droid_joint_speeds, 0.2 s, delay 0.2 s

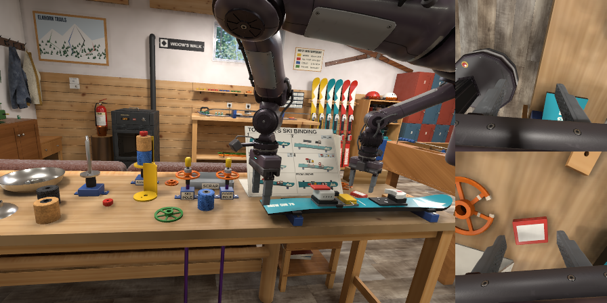R joints 96 49 -126 92 -58 3 35, 484 -297 45, -1 1 -100, -99 -13 0, 70. L joints 110 56 -128 111 -67 3 -142, 433 274 122, 0 0 -100, 97 -25 0, 68. Torso joints 788. Base. Camera -33 642 385, 85 -46 -24, -46 -88 6

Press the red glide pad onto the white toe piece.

[-0.13, -0.06, 0.00, -0.10, 0.10, -0.03, -0.02, 0.36, 0.00, 0.00, 0.00, 0.00, 0.00, 0.00, 0.00, 0.38, 0.000, 0.000, 0.000, 0.00]
